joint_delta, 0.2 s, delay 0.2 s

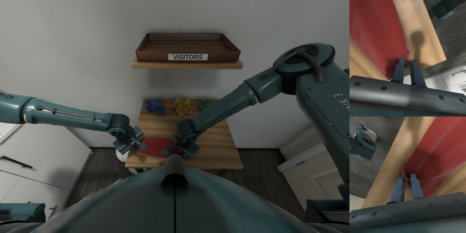R joints 98 12 -129 113 -106 54 -29, 347 -40 19, 10 1 -99, 70 71 8, 15. L joints 92 45 -125 121 66 -59 -52, 365 183 19, 9 -1 -100, -71 70 -7, 15. Torso joints 367. Base. Head 0 48. Camera 108 0 534, 67 0 -74, 0 -100 0

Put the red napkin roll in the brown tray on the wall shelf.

R514508514507526511503503 L516507511510526483508503 B500500500 E501500
